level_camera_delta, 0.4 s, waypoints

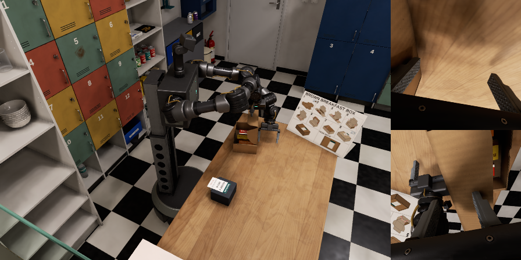R 356 1056 1404, 18 96 21, -97 13 22, 52. L 449 1265 1382, -10 87 -49, 98 0 -19, 110. Base. Camera 1305, -2 64 77, 100 3 0

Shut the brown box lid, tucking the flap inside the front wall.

R431556514497503486501 L500500500500500500500 B500500500
